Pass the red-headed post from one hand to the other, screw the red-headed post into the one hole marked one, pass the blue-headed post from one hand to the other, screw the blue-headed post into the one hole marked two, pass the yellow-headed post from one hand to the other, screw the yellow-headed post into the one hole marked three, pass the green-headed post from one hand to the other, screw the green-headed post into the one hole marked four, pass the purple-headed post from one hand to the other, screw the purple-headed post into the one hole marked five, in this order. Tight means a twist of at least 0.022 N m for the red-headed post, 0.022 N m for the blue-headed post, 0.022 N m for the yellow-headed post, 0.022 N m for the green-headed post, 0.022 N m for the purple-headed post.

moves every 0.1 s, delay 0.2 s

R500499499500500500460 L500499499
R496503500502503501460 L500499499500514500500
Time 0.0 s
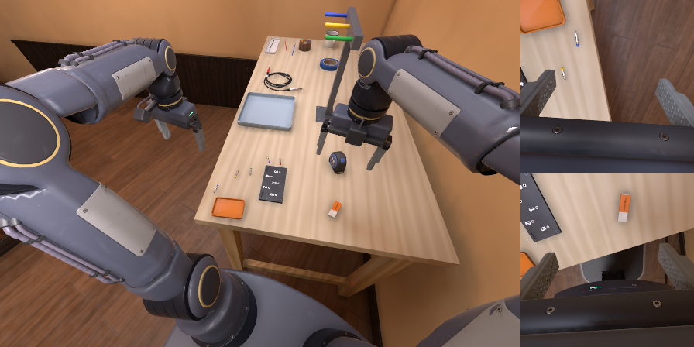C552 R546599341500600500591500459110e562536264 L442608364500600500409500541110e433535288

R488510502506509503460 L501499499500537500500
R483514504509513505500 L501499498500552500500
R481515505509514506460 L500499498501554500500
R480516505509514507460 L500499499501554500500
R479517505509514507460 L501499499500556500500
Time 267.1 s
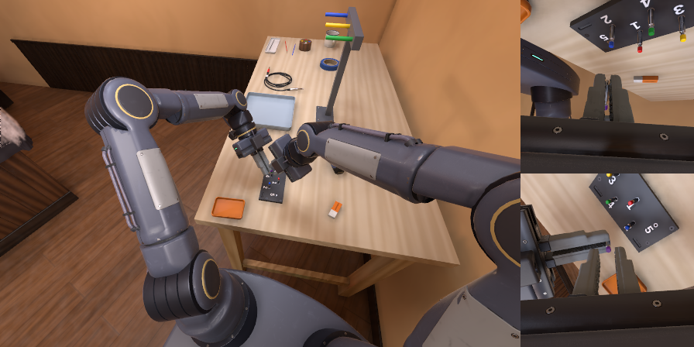C552 R506625355467587538556550434016e556538270 L502635359546570446576500565005e435558333

R498504501 L500499499
R497510502
R496512503
R496511503500500500500
R497509502
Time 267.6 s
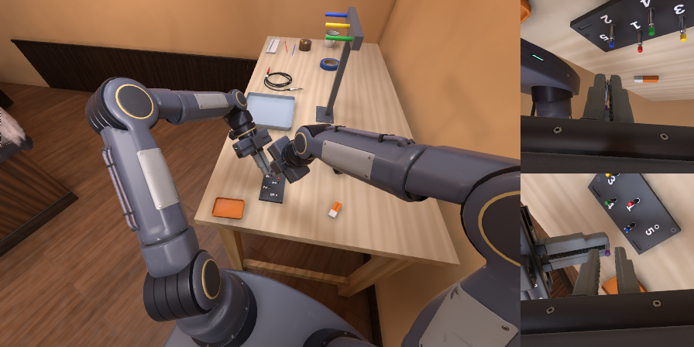C552 R505628356467587538556550434016e555539272 L502635359546571446576500565005e435558333

R498505501
R499502500500500500500
hold
hold
R501499499500500500484
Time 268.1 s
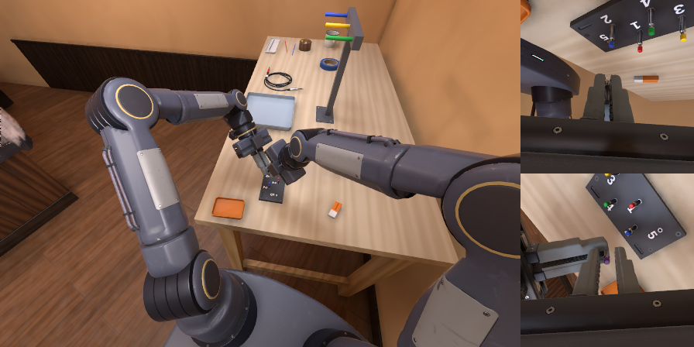C552 R503632357468587538556550434016e553541275 L502635359546571446576500565005e435558333

hold
hold
hold
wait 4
L500499499501500500531
hold
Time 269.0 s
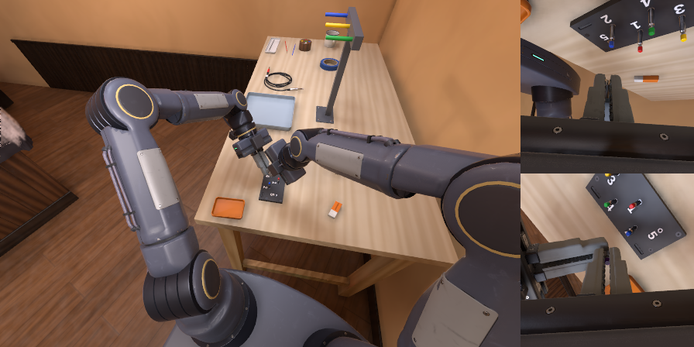C552 R503632357467587538556550434005e553541275 L502635359546570446576500565005e435558333

hold
hold
hold
hold
hold
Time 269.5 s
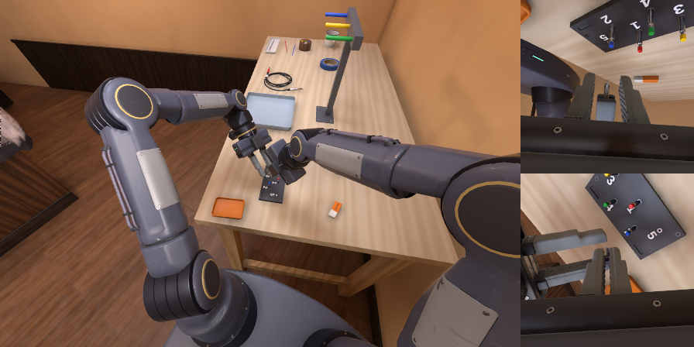C552 R503632357468587537556549434005e553541275 L502635359546571447576500565033e435558333

hold
R502500497498500498500 L498496502
R504503495493500494500 L493490508
R505505493489500491500 L487486515
R506506492488500489500 L482486520
R507506491488500489500 L483490519
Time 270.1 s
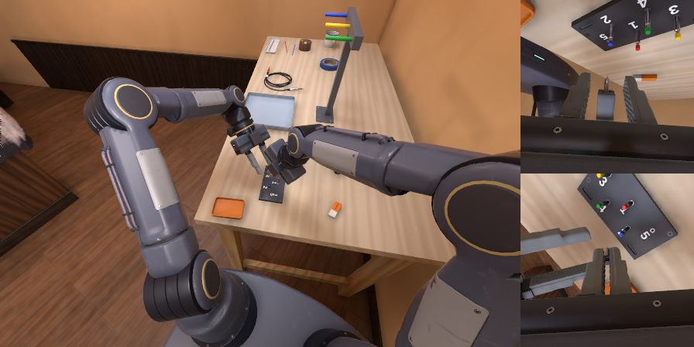C552 R504633356473591531559542431005e552541275 L499633362546571447576500565036e435558332

R507506491487500489500 L487494515500499501500
R507506491487500489500 L492497509
R506507491488500490500 L497498503
R505510493490500491500
R504516496494500494500
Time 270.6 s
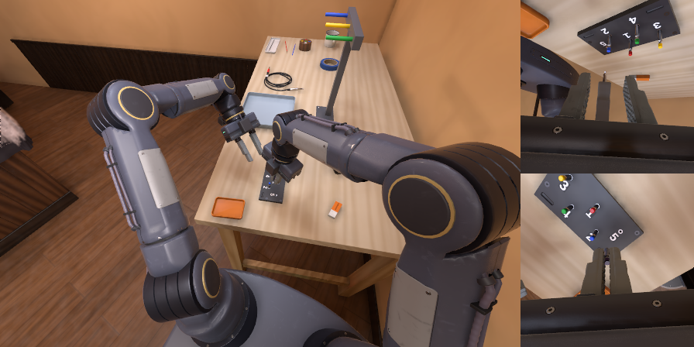C552 R508636352492599509565511425005e543545281 L492629370546571447575500566036e434560334

R503518497497500497500
R502515497
R500509498
R500503499
hold
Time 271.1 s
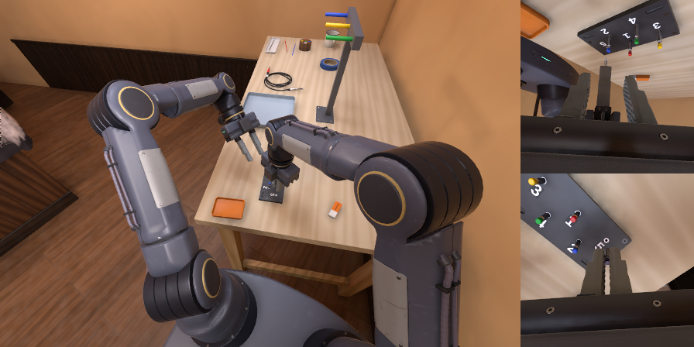C552 R509644350500600500565500424005e538550286 L492629370546571447575500566036e434560334

hold
R500505499
R500510499
R500511499
R500508499
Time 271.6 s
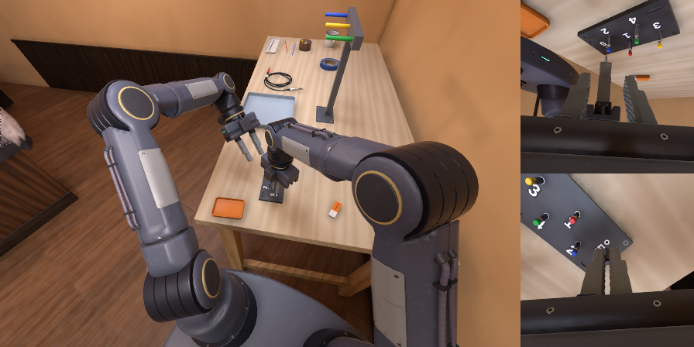C552 R509646350500600500565500424005e538550287 L492629370546571447575500566036e434560334

R500506499
R500504499
R500502499
hold
R500501499
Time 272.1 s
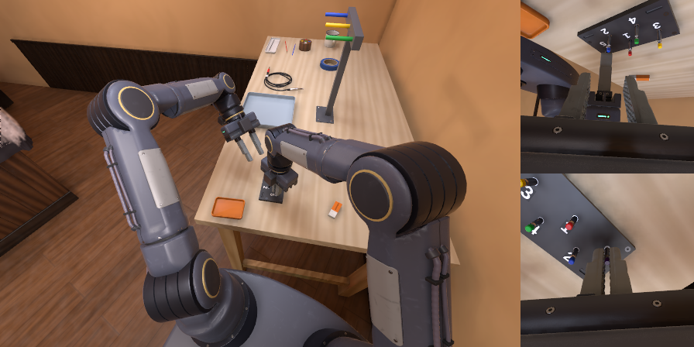C552 R509650351500600500565500424005e537552288 L492629370546571447575500566036e434560334

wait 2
R499501499500519500500 L491495511
R499501499500538500500 L481490522
R499501499500546500500 L479483523500500499500
R499501499501548500500 L483477519
R499501499501548500500 L490477512
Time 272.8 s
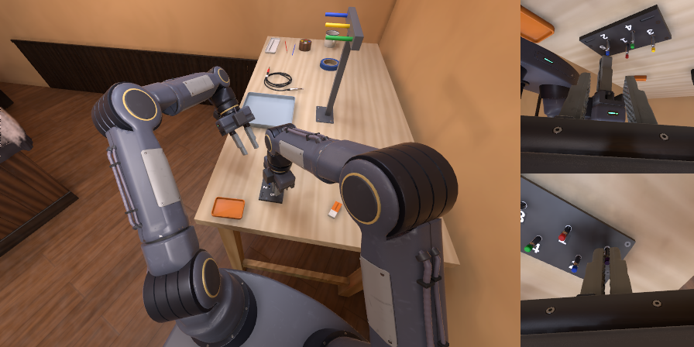C552 R509650351500600499535500406005e534552288 L487626376546571447575500566036e434563336

R499501499500546500500 L496483505500501500500
R500501499500547500500 L499490502
R500501499500548500500
R500501499500547499500
R500500500500543499500
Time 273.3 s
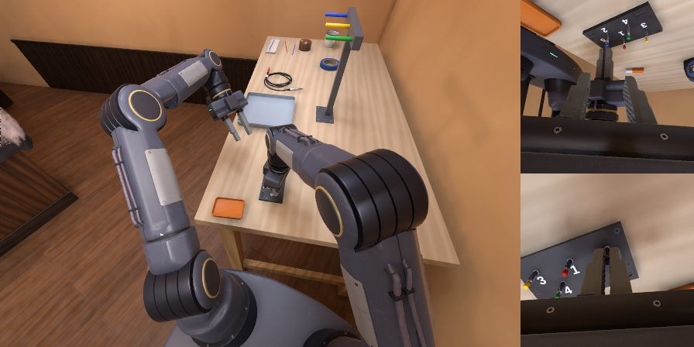C552 R509650351500600500449500414005e526552285 L483618382546571447576500565036e435564338

R500498500501527500500 L500499498
R500495499501510500500
hold
hold
hold
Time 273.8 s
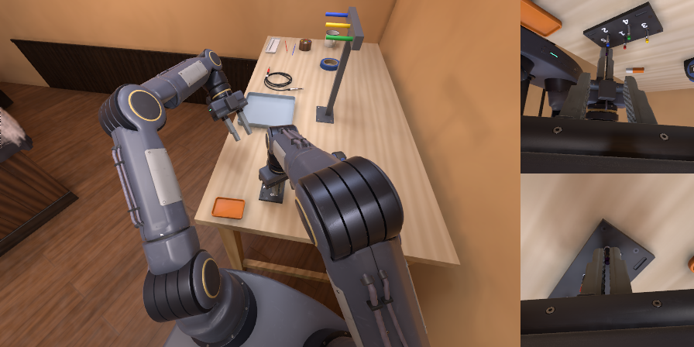C552 R509650351500600500414500449005e520554282 L483618381546571446576500565036e435564338

hold
hold
R500499499
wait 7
R500499499500500500511
hold
hold
hold
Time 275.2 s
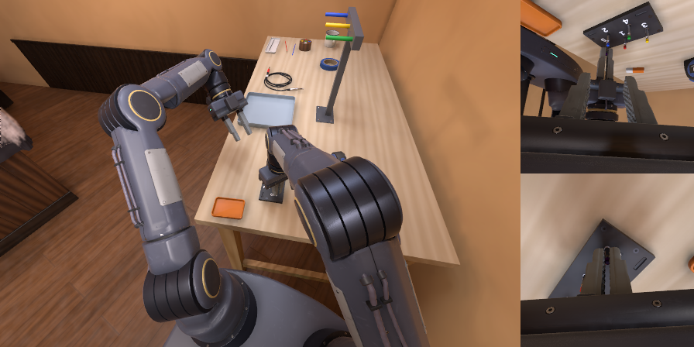C552 R509650351500600500414500449005e519554282 L483618381546571447576500565036e435564338

hold
hold
R501500498500495500500
R501500499500476500500
R501499499500457500500
R501499499500447500500
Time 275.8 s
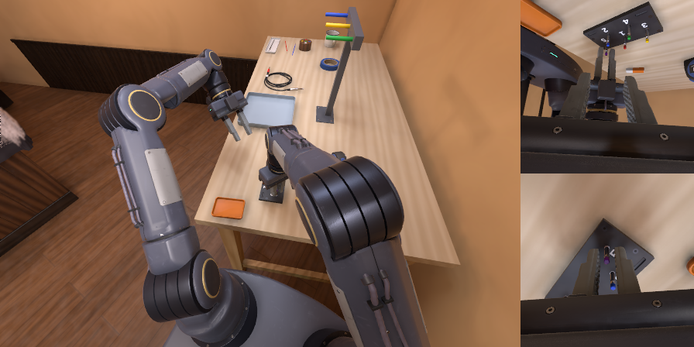C552 R509650351500600500418500443016e520554282 L483618381546571447576500565036e435564338

R500499499500446500500
R500499499500446500500
R500499499500447501500
R501499499500447500500
R501499499500446500500
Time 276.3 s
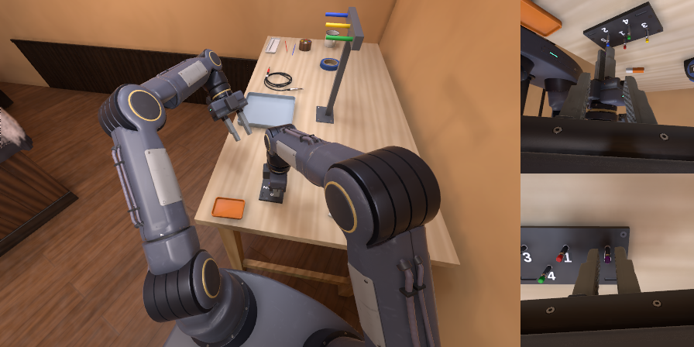C552 R509650351500600500502500400016e529552285 L483618381546571447576500565036e435564338

R500499498500447500500
R500499498500447500500
R500500499500446500500
R501500499500447500500
R501499499500446500500
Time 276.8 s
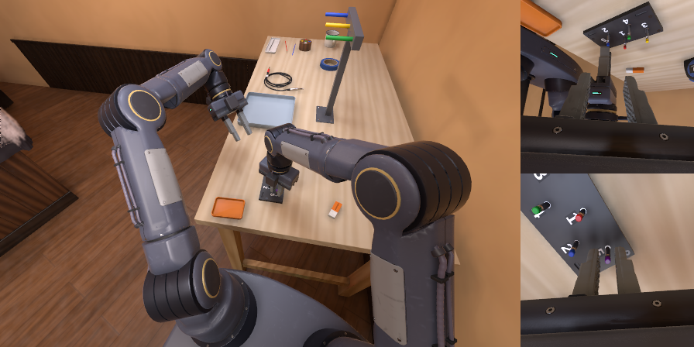C552 R509650351500600500586500448016e539552289 L483618381546571447576500565036e435564338

R500499499500446500500
R500499499500447500500
R501500498500446500500
R501500498500447500500
R500500499500447500500
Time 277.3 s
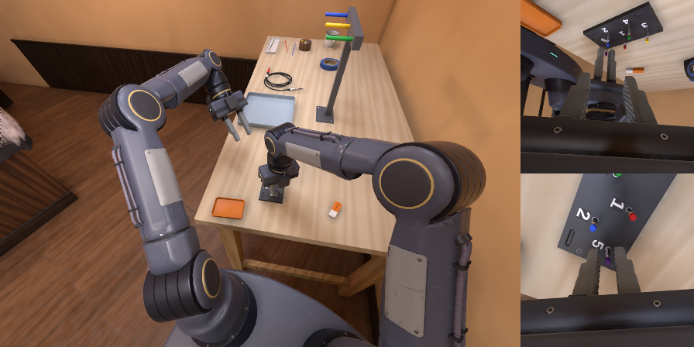C552 R509650351500600500589500545016e548554292 L483618381546571447576500565036e435564338

R500499499500446500500
R500499499500445500500
R501499499500447500500
R501499499500448500500
R500499499500447500500
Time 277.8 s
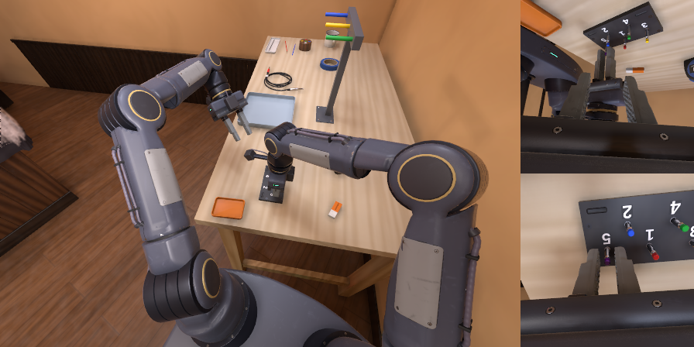C552 R509650351500600500508500600016e555558296 L483618381546571447576500565036e435564338

R500499499500447500500
R501500499500446500500
R501500499500446500500
R500499498500446500500
R500499499500446501500
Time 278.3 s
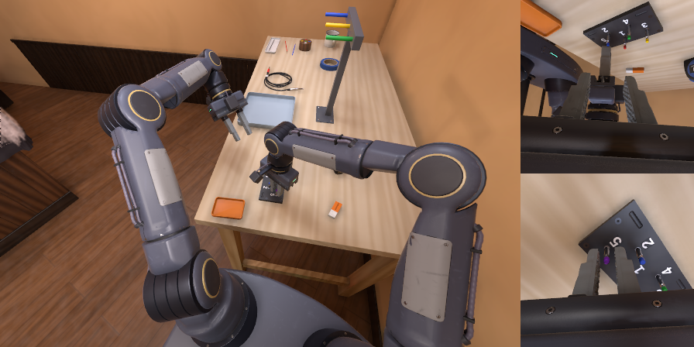C552 R509650351500600499420501561016e562563300 L483618381546571447576500565036e435564338

R500500499500446501500
R500500499501452500500e510513506
R500499499501471500500
R501499498500490500500
hold
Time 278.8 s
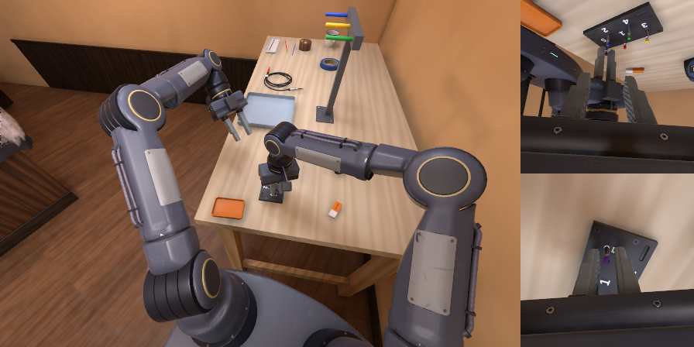C552 R509650351500600500404500472016e567569303 L483618381546571447576500565036e435564337

R500499499500500500484
hold
hold
hold
hold
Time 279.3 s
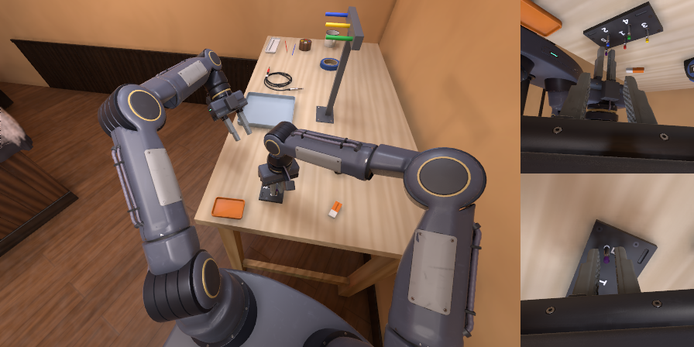C552 R509650351500600500405500468012e568570303 L483618381546571447576500565036e435564337

hold
R500500498500506500500
R500500498500525500500
R500500498500544500500
R500500498500552500500
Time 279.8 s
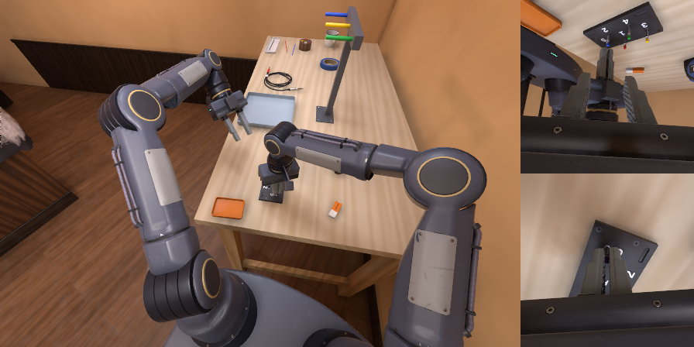C552 R509650351500600500403500476005e567570303 L483618381546571447576500565036e435564337

R500500498500554500500
R500500498500554500500
R500500498500553500500 L501499499
R500500498500553500500
R499500498500553500500
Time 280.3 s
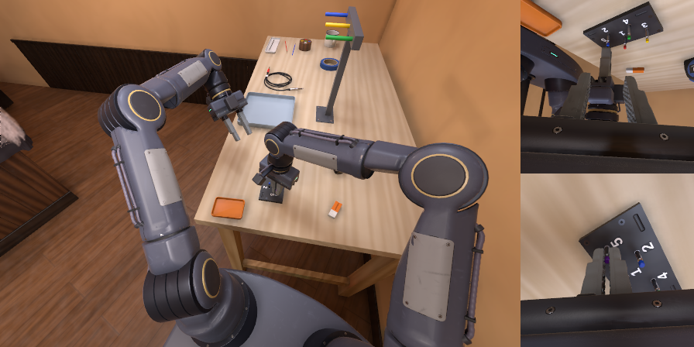C552 R509650351500600500426500567005e563564300 L483618381546571447576500565036e435564338

R499500499500554500500
R499500499500553500500
R499500499500553501500
R499500499500555501500
R499500499500554500500
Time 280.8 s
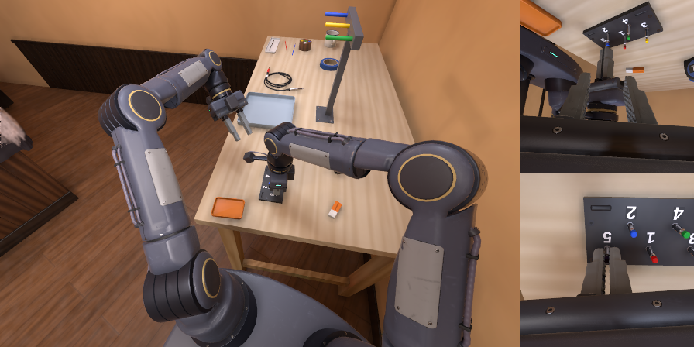C552 R509650351501600500517500599005e556559296 L483618381546571447576500565036e435564338

R499500499500554500500
R499500499501553500500
R499500500501553500500e488496496
R500500500500553501500
R500500500500553501500
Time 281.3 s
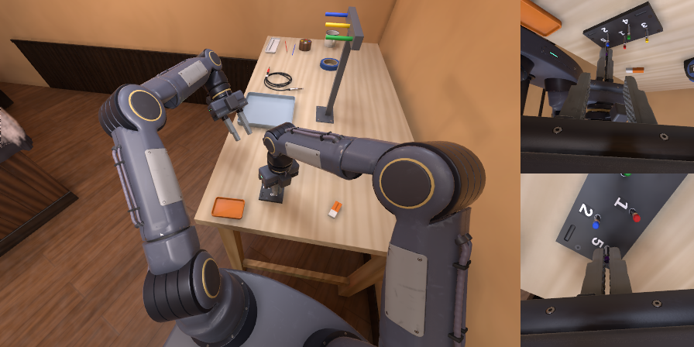C552 R509650350501600500593499537005e548555293 L483618381546571447576500565036e435564338

R500500500501554500500
R500500500501555499500
R500500500501554500500
R500500500501553500500
R500500500500554500500
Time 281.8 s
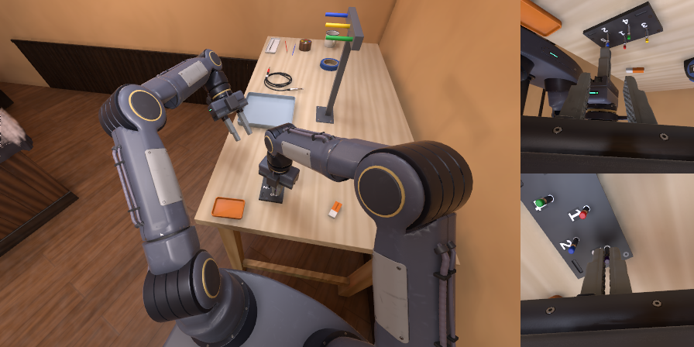C552 R509650351500600500581500441005e540553290 L483618381546571447576500565036e435565338

R501500499500554500500
R501500499501553500500
R501500499501553500500
R501500499500553500500
R501500499500554499500
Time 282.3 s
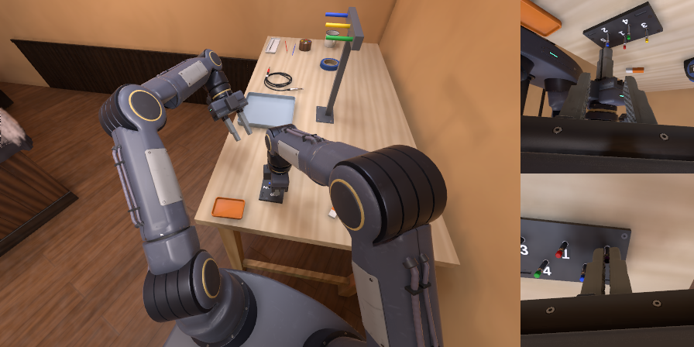C552 R509650351500600500493500400005e531552286 L483618381546571447576500565036e435565338

R501500499500553499500
R501500499500548500511
R500500499500531500500
hold
hold
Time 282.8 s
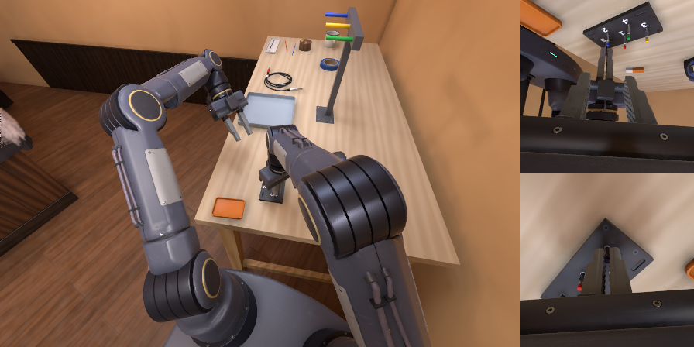C552 R509650351500600500415500447005e521553283 L483618381546571447576500565036e435564338

R501499498
R501499498500500500500
hold
hold
hold
R500499499500477500500
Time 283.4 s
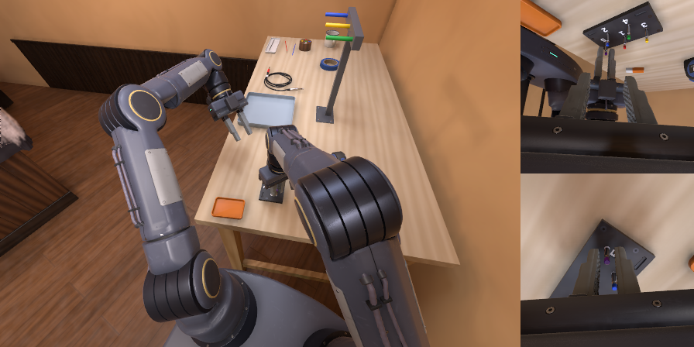C552 R509650351500600500413500450016e520554282 L483618381546571447576500565036e435564338

R500499499500454500500
R501499499500446500500
R501499499500447501500
R500499499500447501500
R500499499501446500500
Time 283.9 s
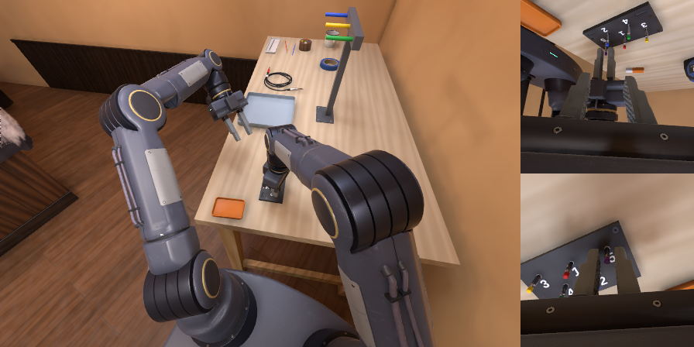C552 R509650351501600500460500408016e525553284 L483618381546571447576500565036e435564338

R500499499501446500500
R501499499500446500500
R501499499499448500500
R500499499500446500500
R500500499500447500500
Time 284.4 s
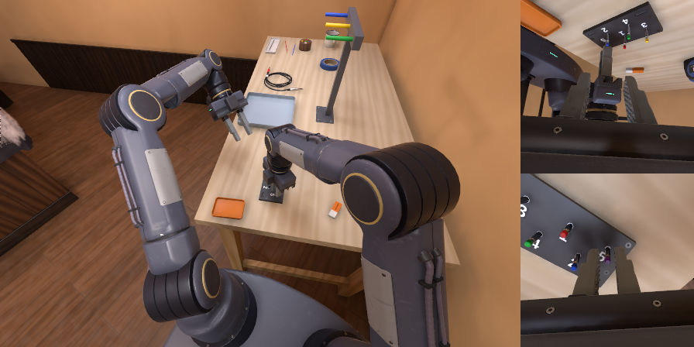C552 R509650351500600500557500418016e535552287 L483618381546571447576500565036e435564338

R501500498500446500500
R501499499500447500500
R500499499500446500500
R500500499500446500500
R501500498500447500500
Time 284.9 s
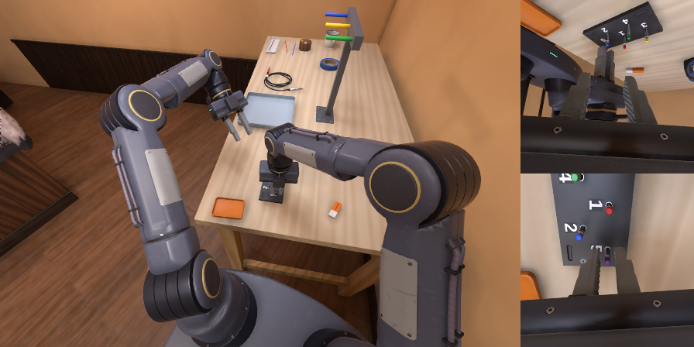C552 R509650351500600500600500505016e544553291 L483618381546571447576500565036e435564338

R501499498500447500500
R500499499500447500500
R500499499500447500500
R500499499500447500500
R501500499500446500500
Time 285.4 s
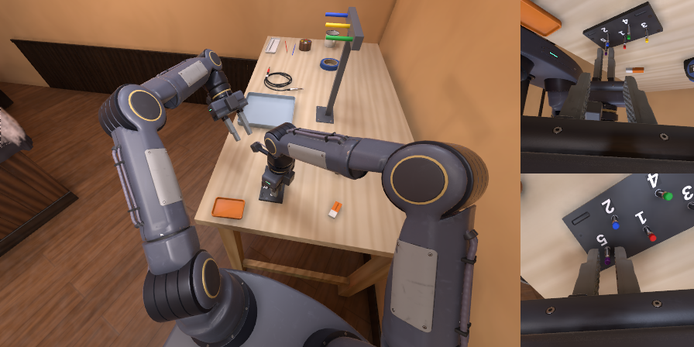C552 R509650351500600500549500587016e552557295 L483618381546571447576500565036e435564338

R501500499500446500500
R500499499500447500500
R500499499500447500500
R500499499500446500500
R501500498500446500500
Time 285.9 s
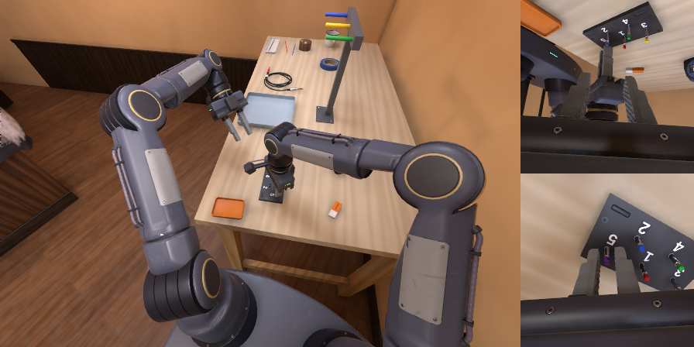C552 R509650351500600500453500588016e559561298 L483618381546571447576500565036e435564338

R500500499500446500500e512514508
R501499499500445500500
R501499499500447501500
R500499499500450501500
R500500499500468500500
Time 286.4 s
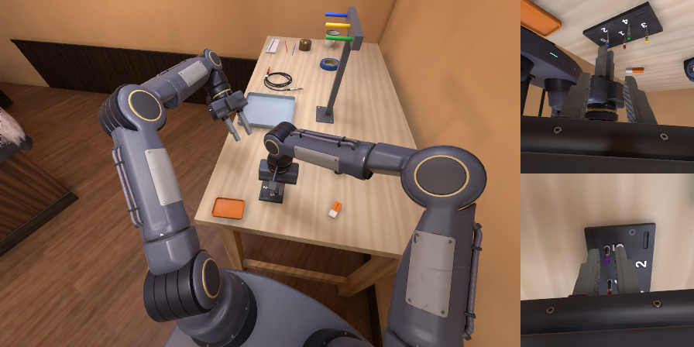C552 R509650351500600500400500506016e565567302 L483618381546571447576500565036e435564338

hold
hold
R501499499501500500484
hold
hold
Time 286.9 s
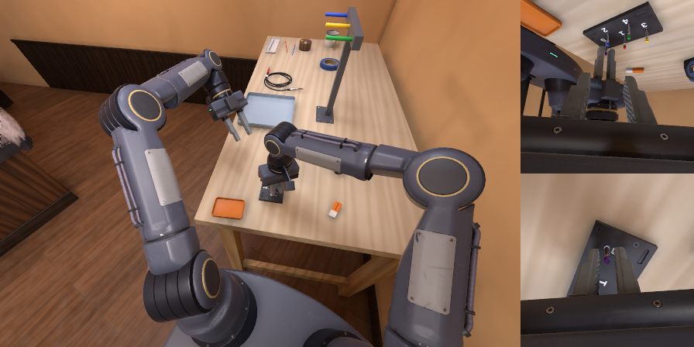C552 R509650351500600500405500468016e568570303 L483618381546571447576500565036e435564338

R500499498
hold
hold
R500499498500504500500
R500499498499523500500
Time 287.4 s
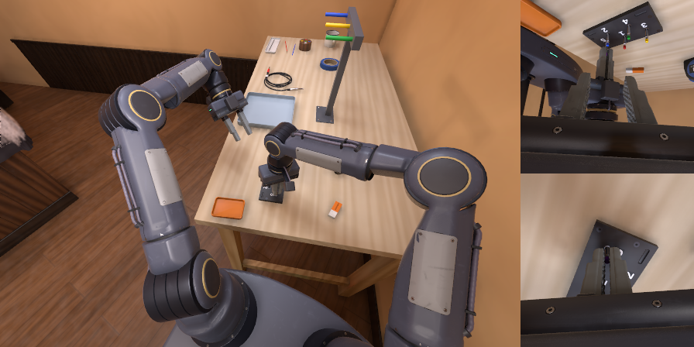C552 R509650351500600500405500468005e568570303 L483618381546571447576500565036e435564338

R500499498499543500500
R500499498500552500500
R500499498500553500500
R500499498500553500500
R500499498500553500500
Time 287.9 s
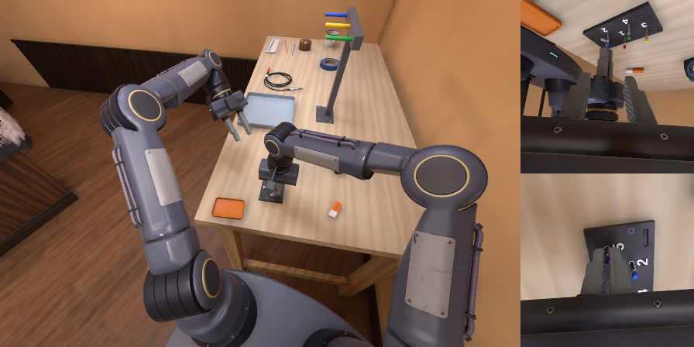C552 R509650351500600500405500531005e565566301 L483618381546571447576500565036e435564338

R500499498500554500500e491493496
R499499499500553500500
R499499499500553500500
R499499499500554500500
R499499499500554500500
